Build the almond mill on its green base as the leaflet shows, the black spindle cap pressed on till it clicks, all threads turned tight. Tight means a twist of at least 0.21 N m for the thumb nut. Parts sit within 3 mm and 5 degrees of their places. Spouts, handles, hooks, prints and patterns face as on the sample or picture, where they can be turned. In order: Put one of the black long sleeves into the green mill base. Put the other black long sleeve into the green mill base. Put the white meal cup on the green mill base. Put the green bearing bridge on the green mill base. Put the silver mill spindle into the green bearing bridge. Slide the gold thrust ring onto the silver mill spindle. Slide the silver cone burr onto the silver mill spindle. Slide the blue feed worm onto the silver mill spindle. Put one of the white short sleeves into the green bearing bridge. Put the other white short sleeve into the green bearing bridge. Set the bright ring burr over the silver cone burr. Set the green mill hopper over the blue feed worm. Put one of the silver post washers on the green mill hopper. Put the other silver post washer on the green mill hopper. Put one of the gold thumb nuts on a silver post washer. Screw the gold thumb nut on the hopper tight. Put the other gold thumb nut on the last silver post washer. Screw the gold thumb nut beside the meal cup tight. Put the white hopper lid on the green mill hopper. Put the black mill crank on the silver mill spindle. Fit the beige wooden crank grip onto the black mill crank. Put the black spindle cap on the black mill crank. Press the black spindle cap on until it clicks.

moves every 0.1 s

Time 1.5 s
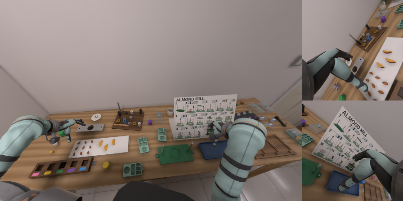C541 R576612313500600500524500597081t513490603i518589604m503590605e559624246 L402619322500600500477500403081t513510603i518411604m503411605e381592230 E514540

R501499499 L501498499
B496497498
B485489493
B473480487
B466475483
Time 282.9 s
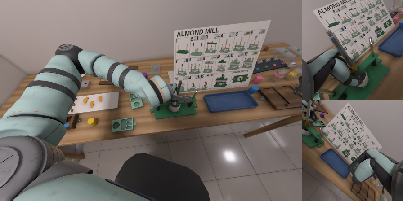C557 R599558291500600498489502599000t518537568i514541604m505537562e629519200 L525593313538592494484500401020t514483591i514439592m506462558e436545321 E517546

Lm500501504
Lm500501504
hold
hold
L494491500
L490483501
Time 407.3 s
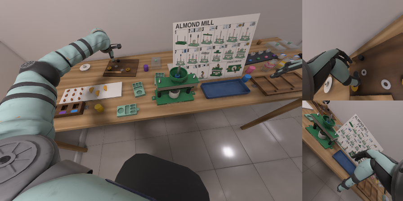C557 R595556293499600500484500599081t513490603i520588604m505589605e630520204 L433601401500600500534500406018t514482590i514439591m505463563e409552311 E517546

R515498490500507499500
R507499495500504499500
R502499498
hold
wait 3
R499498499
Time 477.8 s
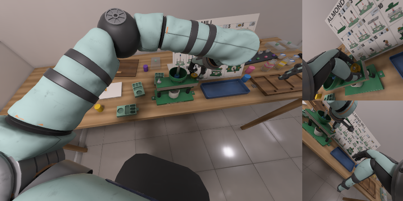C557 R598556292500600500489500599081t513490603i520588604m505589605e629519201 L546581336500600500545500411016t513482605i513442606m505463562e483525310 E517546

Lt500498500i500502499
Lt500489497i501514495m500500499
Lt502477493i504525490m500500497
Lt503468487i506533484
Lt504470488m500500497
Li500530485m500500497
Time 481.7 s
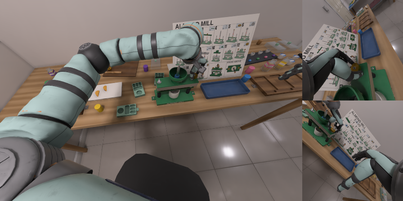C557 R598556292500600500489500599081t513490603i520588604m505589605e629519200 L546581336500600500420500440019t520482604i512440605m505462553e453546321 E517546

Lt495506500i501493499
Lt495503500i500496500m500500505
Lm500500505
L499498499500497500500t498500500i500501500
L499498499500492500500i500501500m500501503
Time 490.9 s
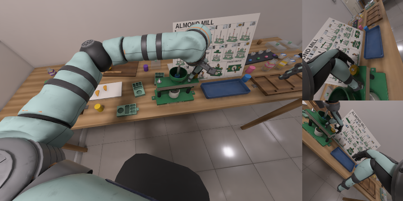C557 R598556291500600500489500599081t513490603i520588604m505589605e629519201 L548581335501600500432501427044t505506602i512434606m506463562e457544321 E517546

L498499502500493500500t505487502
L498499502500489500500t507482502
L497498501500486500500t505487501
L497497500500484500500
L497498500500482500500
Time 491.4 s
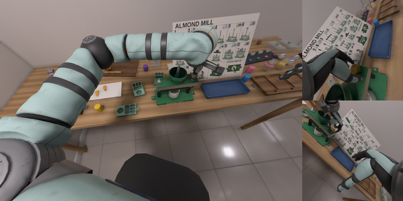C557 R598556291500600500489500599081t513490603i520588604m505589605e629519200 L547581336501600500452501412026t512488605i512434606m506463562e459541320 E517546

L497498500501482500500
L498498500500482500500
L498498500500482500500
L498498499500482500500
L497498499500482501500
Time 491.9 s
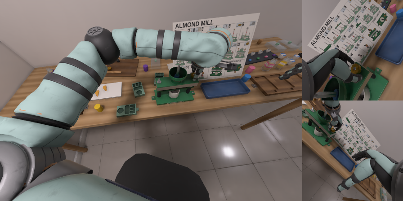C557 R598556292500600500489500599081t513490603i520588604m505589605e629519200 L546581336501600500486500401025t513487605i512434606m506463562e466535318 E517546

L497498500500482501500
L498498500500482500500
L498498499500483500500
L497498500501483500500
L498498500500482500500
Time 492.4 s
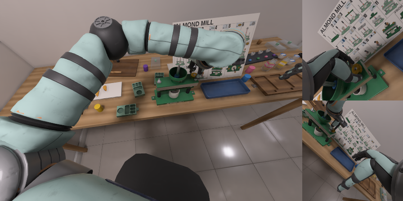C557 R598556292500600500489500599081t513490603i520588604m505589605e629519200 L545581336500600501520501402025t513487605i512434606m506463562e474529315 E517546

L498498500500482500500
L498498500500484500500
L498498500500486500500
L497498499500489500500
L498499499500494500500
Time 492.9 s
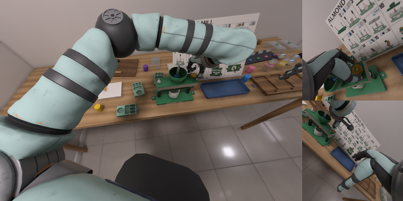C557 R598556292500600500489500599081t513490603i520588604m505589605e629519201 L545581337500600500545500411026t512487605i512434606m506463562e481525311 E517546

hold
hold
L498498499
L499498498
L502498497
L503499496
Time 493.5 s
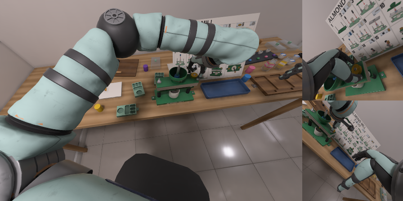C557 R598556292500600500489500599081t513490603i520588604m505589605e629519201 L546581336500600500546500411026t512487605i512434606m506463562e482525310 E517546

hold
hold
Lt500499500i500504500
Lt500496500i500507500
Li500507500
L499498499t500495500i500508500
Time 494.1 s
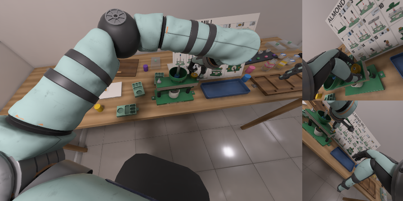C557 R598556292500600500489500599081t513490603i520588604m505589605e629519200 L546581336500600500546500411020t513485605i512440606m506463562e483525310 E517546

Lt500495500i500508500
Lt500495500i500508500
Lt500496499i501508498
Lt501484496i503519493m500500498
Lt503472490i506529486m500500497
Lt504467487i507532484
Li507532484m500500497
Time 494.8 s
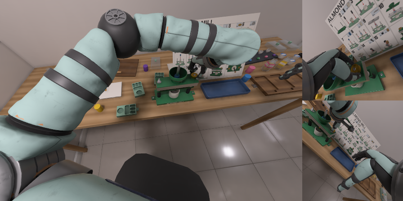C557 R598556291500600500489500599081t513490603i520588604m505589605e629519200 L546581336500600500546500411013t511480604i513446606m506463560e483525309 E517546

Lm500500497
hold
Lt506468487m500500497
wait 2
L498498498500505499500m500500498
L498498498500515500500
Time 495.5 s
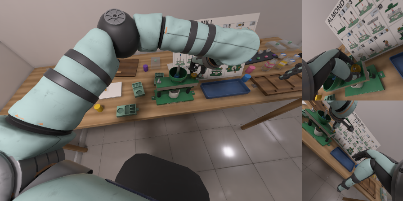C557 R598556291500600500489500599081t513490603i520588604m505589605e629519200 L546581336500600500542500409013t512480604i512445606m506463555e482525310 E517546

L499498499500523500500e482514512
L499498499500526500500t503471489i506530486m500499498
L499498499500526500500t500479493i504523491
L499498499500525500500t497485496i503518494
L499498499500525500500t496482494i504521492
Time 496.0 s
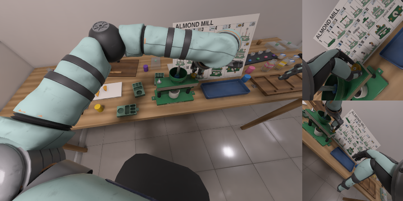C557 R598556292500600500489500599081t513490603i520588604m505589605e629519200 L546581336500600501497501400013t519479604i514445606m506462553e471533317 E517546

L499499498500526499500t495478493i503525490
L498499498500527499500t494475491i504528488
L497498499500526500500t494474490i503530485
L495498499500526500500t495473489i507533483
L494498500500526500500t494473489i506532483
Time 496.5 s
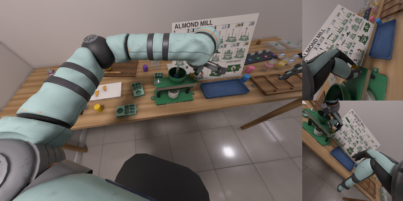C557 R598556292499600500489500599081t513490603i520588604m505589605e628519200 L547581335500600501449501414008t521475603i513446606m506462553e458541320 E517546

L494498500499526500500t492475489
L495498500499526501500
L497498499500498500500t487477490
hold
hold
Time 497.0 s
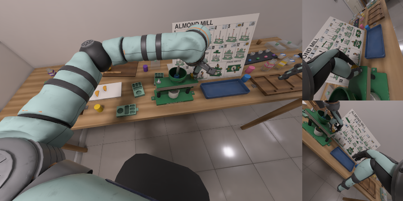C557 R597556292500600500489500599081t513490603i520588604m505589605e628519200 L547581335501600501434501425006t523473603i513446606m506462553e456544321 E517546

L496498500t486477490
hold
Lt486477489i506533482
hold
L498498499500500500500t485477489
hold
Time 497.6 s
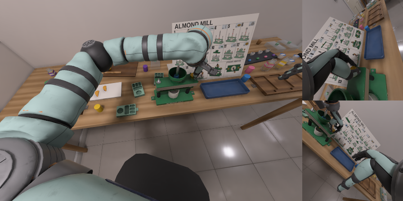C556 R597556292499600500489500599081t513490603i520588604m505589605e628519201 L548581334501600501434501425002t516473603i515453604m506462553e456544321 E517546

Lt499477489i504526485
hold
Lt503475489i504524487
Lt499481491
Lt498486494i504523487
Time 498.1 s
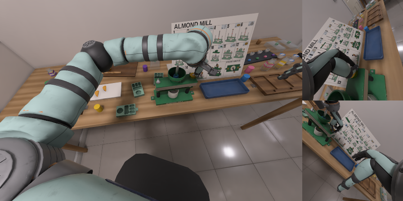C556 R597556292499600500489500599081t513490603i520588604m505589605e627520202 L548581334501600501433501426000t519462599i515457604m506462553e456544321 E517546

Lt498488493i504522486
Lt498491495i503518489m500500501
Lt496505500i500502497m500501504
Lt495521503i498482502m499500506
Lt494527504i497475503m499501508
Lt493528505i497475503
Lt490531505i499487501m500501504
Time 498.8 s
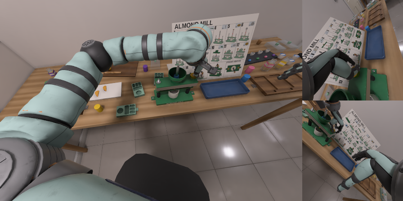C557 R597556292500600500489500599081t513490603i520588604m505589605e628519201 L548581335501600501434502425005t524467599i513435606m505463561e456543321 E517546

Lt487533505i500497500m500500502
Lt484535504i500502499
Lt490513500i500503499
Lt499495500
Lt503489501
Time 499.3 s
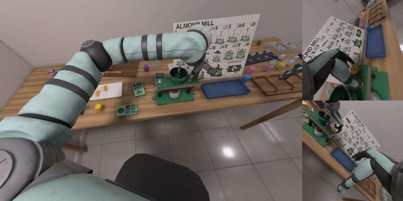C557 R598556292500600500489500599081t513490603i520588604m505589605e629520200 L548581335501600501434501425037t509498604i512434606m505463562e457544321 E517546

Lt504490501
Lt502494501i500501500
Lt501497500
hold
hold
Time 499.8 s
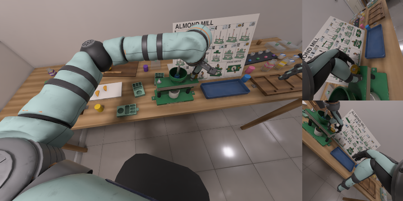C557 R598556292500600500489500599081t513490603i520588604m505589605e629519201 L548581335501600501434501425026t513487605i513434606m505463562e457544321 E517546

hold
hold
hold
hold
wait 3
L498498500500496500500
